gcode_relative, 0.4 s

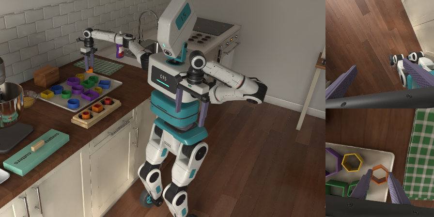R 127 -801 66, 0 0 -100, -94 -34 0, 44. L 320 360 311, 0 0 -100, 0 -100 0, 128. Base. Camera 1234 1130 1017, -61 -62 -50, -74 66 8

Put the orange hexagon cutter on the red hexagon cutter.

T1 G91 G1 X20.1 Y64.3 Z38.4 A0.3 B0.1 C4.5 S35.0
